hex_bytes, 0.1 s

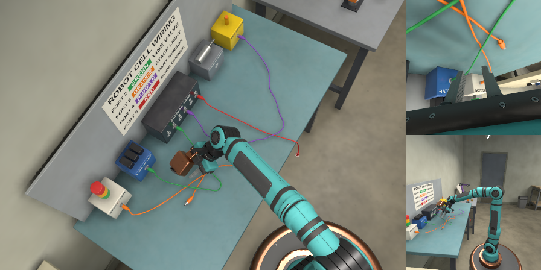R -199 1470 446, -62 73 -27, 41 1 -91, 32. Camera 2381, -10 92 37, 99 10 0

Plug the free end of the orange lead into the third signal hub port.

7C88AF89E77F811754B50
